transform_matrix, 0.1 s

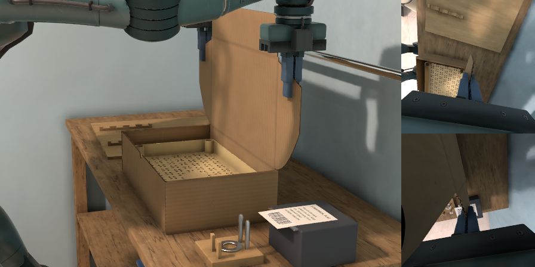R 618 -208 274, 1 0 -100, 100 9 1, 3. L 577 271 273, 0 0 -100, 100 8 0, 2. Base. Camera 185 -1273 493, 23 94 -26, 97 -24 0
right matrix: -0.093 0.996 0.007 0.618 0.996 0.093 0.000 -0.208 0.000 0.007 -1.000 0.274; gripper: 0.003
left matrix: -0.082 0.997 0.004 0.577 0.997 0.082 -0.003 0.271 -0.003 0.004 -1.000 0.273; gripper: 0.002
base: 0.000 0.000 0.000

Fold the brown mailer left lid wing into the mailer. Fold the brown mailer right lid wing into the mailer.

right matrix: -0.041 0.999 0.007 0.615 0.999 0.041 0.000 -0.209 0.000 0.007 -1.000 0.274; gripper: 0.000
left matrix: -0.125 0.992 0.004 0.574 0.992 0.125 -0.003 0.271 -0.003 0.004 -1.000 0.273; gripper: 0.004
